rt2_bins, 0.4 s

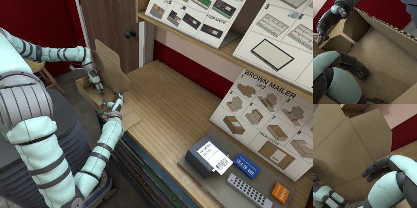R 338 -98 936, 2 99 -12, 99 0 15, 56, tips 13 5 105, 18 73 105, 3 74 105. L 353 53 866, 0 -4 -100, -2 100 -4, 48, tips 14 -10 105, 18 -69 105, 3 -70 105. Base. Camera 46 -661 1536, 52 45 -72, 71 -70 7

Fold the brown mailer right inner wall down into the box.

0 125 118 128 128 128 128 78 128 128 128 128 128 128 128 128 128 127 128 127 128 128 128 104 128 128 128 128 128 128 128 128 128 128 128 128
